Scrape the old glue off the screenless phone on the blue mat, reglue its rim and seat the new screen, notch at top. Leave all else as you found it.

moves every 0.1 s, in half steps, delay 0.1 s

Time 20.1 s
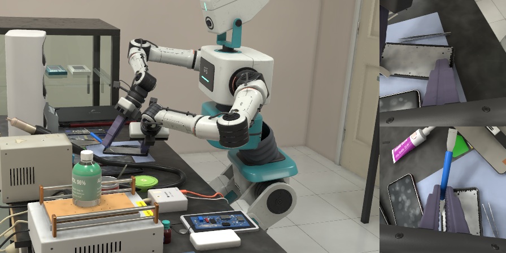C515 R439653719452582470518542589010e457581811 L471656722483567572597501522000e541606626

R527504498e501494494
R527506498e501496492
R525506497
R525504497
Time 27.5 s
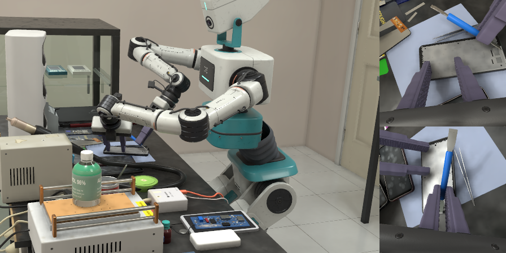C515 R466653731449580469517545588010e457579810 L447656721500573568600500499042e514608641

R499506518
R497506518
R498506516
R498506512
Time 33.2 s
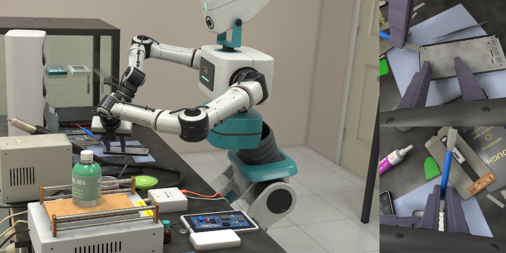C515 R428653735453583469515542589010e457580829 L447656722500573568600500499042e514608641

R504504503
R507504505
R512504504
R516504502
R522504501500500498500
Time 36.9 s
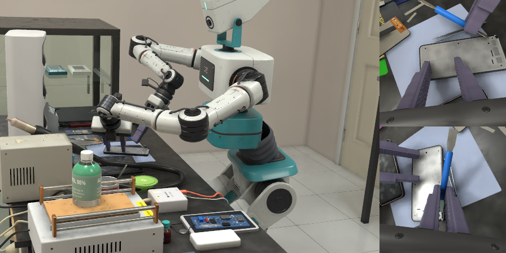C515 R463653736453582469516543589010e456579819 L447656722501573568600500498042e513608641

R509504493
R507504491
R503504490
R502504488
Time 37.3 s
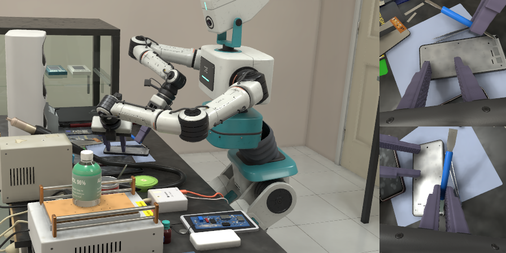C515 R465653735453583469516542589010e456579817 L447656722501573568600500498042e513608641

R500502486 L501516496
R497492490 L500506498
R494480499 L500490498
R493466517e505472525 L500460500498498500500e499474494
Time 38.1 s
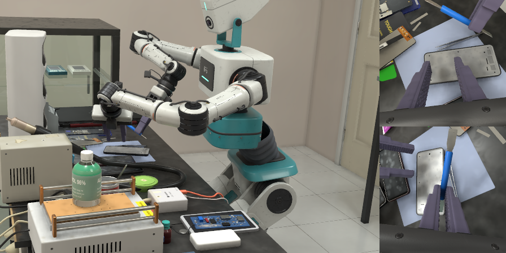C515 R464645740454583469515543589010e458574825 L447645722500575566600500500042e513602640

R499498504
hold
hold
R496504501507490497500 L492502497498498500500
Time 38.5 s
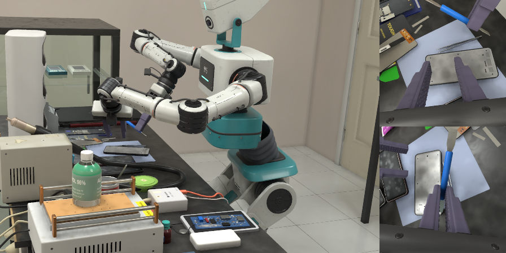C515 R464644741453583469516542589010e458573825 L447643722500575567600500500042e513601640

R489508505513478492500 L483502491496496499500
R482516512523462483500 L468504483492494499500
R479520517532448476500 L453504475488492498500
R475520521536442475500 L440504469484488500500
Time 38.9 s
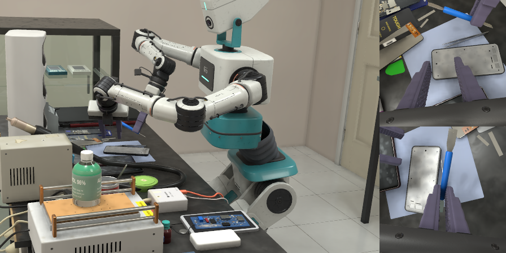C515 R461647743472592474494526596010e459574832 L440644718498578562600499505042e509600643

R475520523536438475500 L432506464482486499500
R474520525536436473500 L429506461480486497500e462472539
R474520525536440475500 L427506459480486497500e459468545
R479520521529450480500 L429506459480486499500e456472550
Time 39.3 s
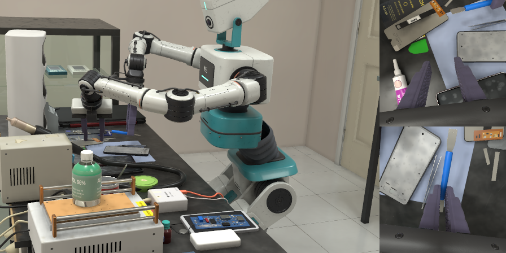C515 R455651748500600494453505588010e458576827 L425645710494586550599498515042e500594652

R484520516522462487500 L429506461480486499500e457474559
R488522510513478494500 L436504467482486499500
R495526505 L448502470484488500500
R498526502502498500500 L465502479488492500500
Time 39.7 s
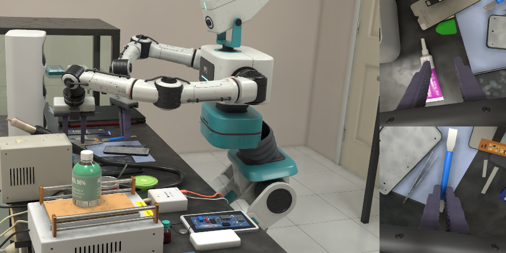C515 R452656751507600506438500578010e457579821 L411646702491592538597499525042e492589665

R500522500500498500512 L477502489492496501500
L489502494
R500504500
hold
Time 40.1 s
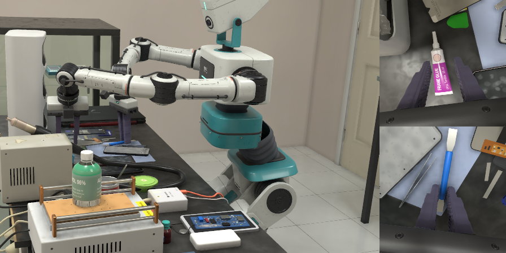C515 R452659751507600506437500578022e456581821 L408646701490593534596500526042e490588670

R500500500
hold
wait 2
R500490500 L496510501500498500500
R500478500 L491520505
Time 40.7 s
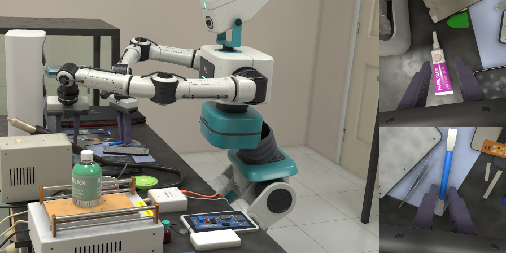C515 R452659751507600506437500578022e456581821 L408646700490593534596501527042e489589670

R500460500 L489530508
R500444500 L487536508
R500436500e506464499 L489536505500498500500
R498438500e507464497 L495532503
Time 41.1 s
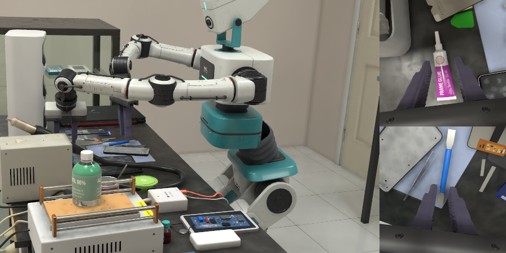C515 R452649751507600506437500578022e457575822 L406653702490593534596500527042e487592675

R500454498 L500526502
R502474500 L498520500
R500488500 L498512498
L500504500
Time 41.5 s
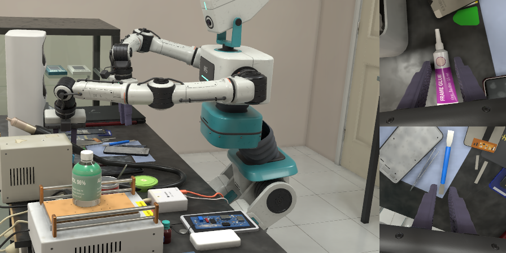C515 R452640751507600506437500578022e458571821 L405658702490593534596500528042e487594676

hold
L500500500500500500497
hold
hold
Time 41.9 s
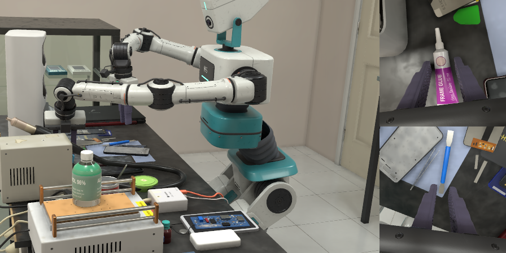C515 R452640751507600506437500578022e458571821 L405659702490593534596500528042e487594676

hold
L500500500500500500497
hold
L500500500500500500497
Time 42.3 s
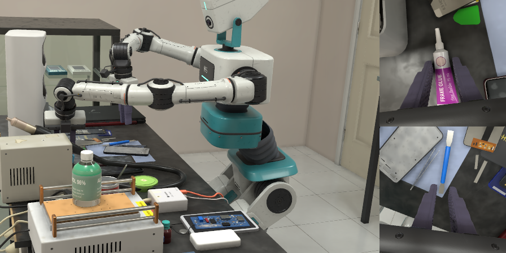C515 R452640751507600506437500578022e458571821 L405658702490593534596500528036e487594676

hold
L500500500500500500497
hold
L500500500500500500497
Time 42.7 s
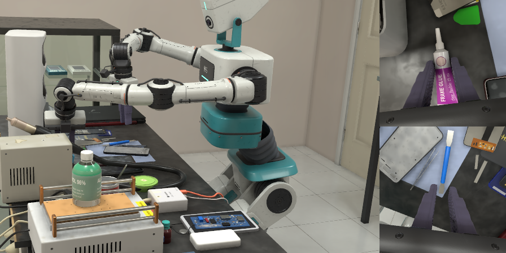C515 R452640751507600506437500578022e458571821 L405659702490593534596500528030e487594676

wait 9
R496496497496510499503 L502494500
R489492494492524499500 L502488500
R479488491484546498500 L504476501
R472482486476566497500 L508466503
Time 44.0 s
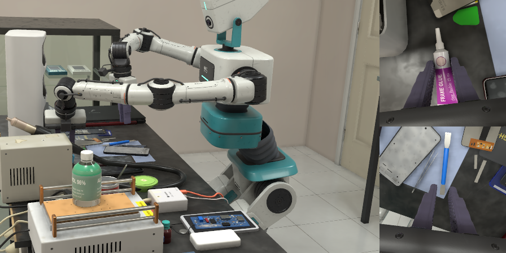C515 R451639750508600502444503583022e458572823 L406657702490593534596500528030e488594675

R468476481471580492500e508502556 L512460502500500502500
R463474475466590485500e510506558 L514458502499502504500
R463474475465594477500e511514562 L518458505501502510500
R467476475466592469500e512520558 L521462507502502516500
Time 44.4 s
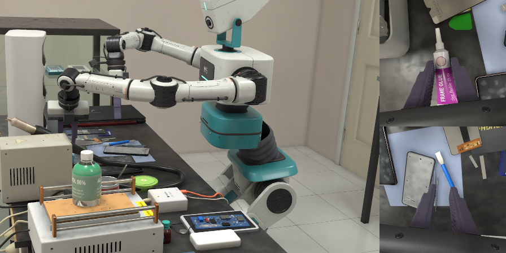C515 R443634745508596472510528596025e460574838 L408648703487593534596503527030e492590665

R473480476467584463500e511524550 L529466508505504525500e553494413
R475482476469576461500e512522544 L535468511504506531500
R477482477468572455500e512526542 L541470512505506537500
R479482475465574448500e512530540 L546470515506508541500
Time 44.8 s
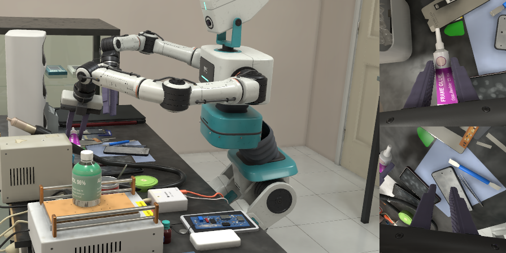C515 R437629740507583444571535561025e463579847 L415640705469588536594523525030e506590646

R480484473462574440500e513534538 L548468515504508543500
R484484471461568432500e512536532 L548468517504508543500
R486486472462562426500 L544472516505508537500
R488488472463556422500 L536476513504508531500
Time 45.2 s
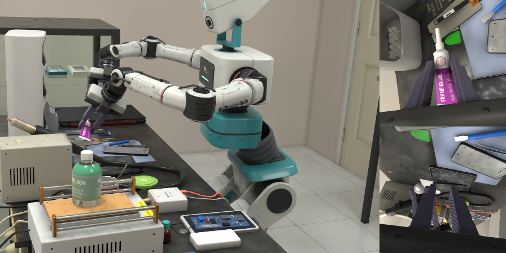C515 R433626735505563423599507512025e465584853 L424634707446574540584549522030e519592635

R492490475462548424500 L525482510503506523500
R495494479467538433500 L517490507502504512500
R496496483475526448500 L509494505501502506500
R497498490482514467500
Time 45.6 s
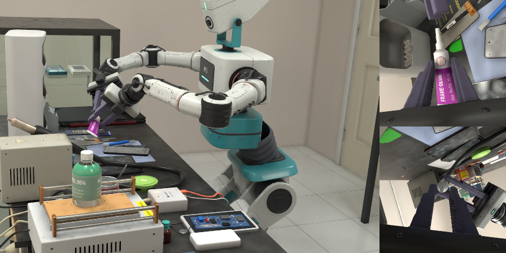C515 R431624728502536407582446481025e467596857 L430630710435562543574564520030e529594629

R499498496490508482500 L500500500
hold
R500500498
hold
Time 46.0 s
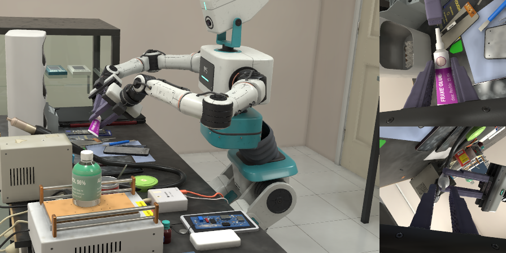C515 R431623728501530404574436481025e467598857 L431630710435562544574564520030e529594629

hold
hold
R501502492498500500500
R502504484498500498500
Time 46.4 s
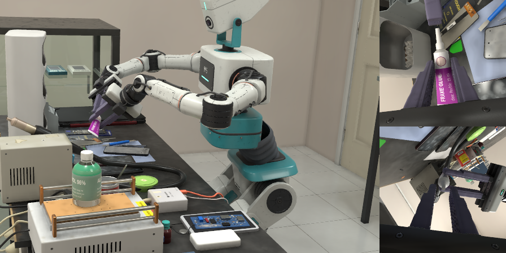C515 R431623727501529404574436481025e467599857 L431630710435562544574564520030e529594629

R502508474498500498500
R503510466498500498500
R503510466498500498500
R502508474
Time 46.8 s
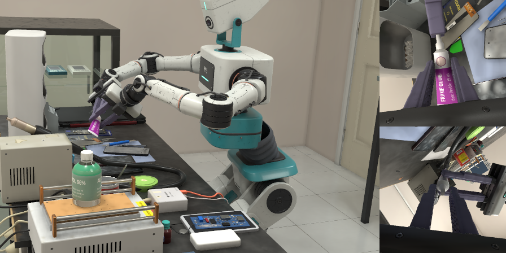C515 R432625720501528404573434482025e465601852 L431630710435562544574564520030e529594629

R501506480
R500506484500500500495
hold
hold
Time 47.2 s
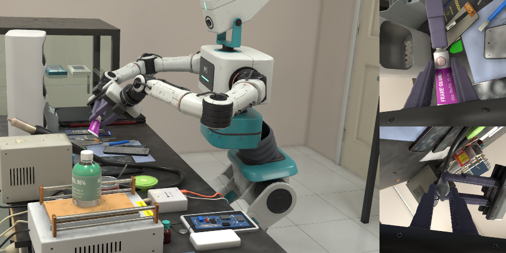C515 R432627717502528404573434482023e463601849 L431630710435562544574564520030e529594629

R500500500500500500495
R500500500
R500500500500500500495
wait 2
R500500500500500502500
R500500500500496514500
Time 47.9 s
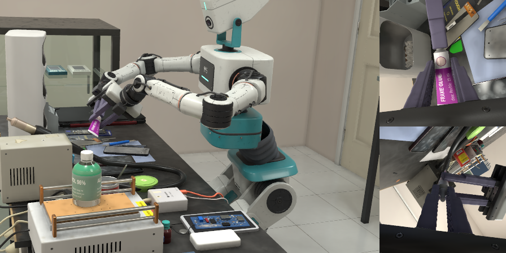C515 R432627717502528404573434482014e463602849 L431630710435562544574564520030e529594629

R500500500500492530500
R500500500498484554500e502510500
R500500500498480570500
R500500500499482563500
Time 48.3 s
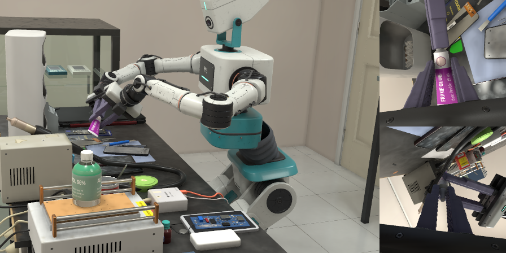C515 R432627717501528404591460490014e464604849 L431630710435562544574564520030e529594629

R500500500500488542500
R500500500499494520505
hold
hold
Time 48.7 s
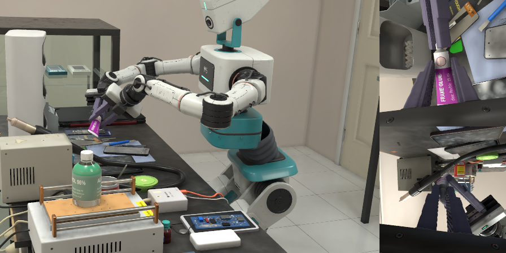C515 R432627717501528404599486497013e464606849 L431630710435562544574564520030e529594629

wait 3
R500498500
hold
R502498500
hold
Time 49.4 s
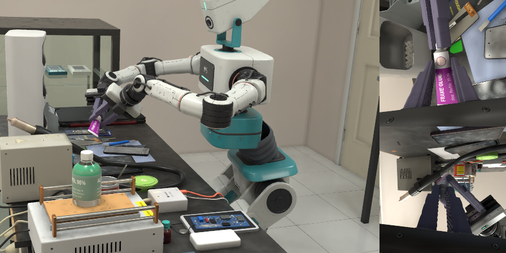C515 R432626717501528404599485497013e464606849 L431629710435562544574564520030e529594629

hold
hold
L498502500499502494496
L498502498500504484509
L500504498500508470500
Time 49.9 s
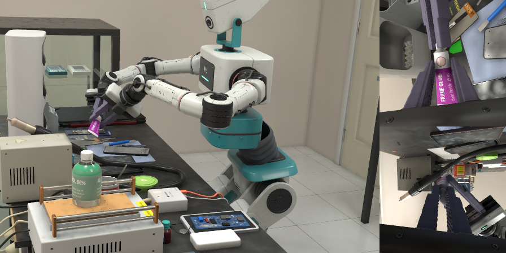C515 R432627717501528404599486497013e464606849 L431630710438564545577561519030e528593630

L500504498500510458500
L500502500501512452500
L502500500501512454509
L502500500501510466509
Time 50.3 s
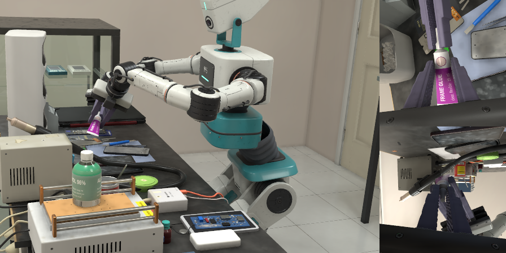C515 R432626717501528404599486497013e464606849 L431630710466580550594533511030e515589638

L500500500499506480509
L500502500499502492500
hold
L500500500
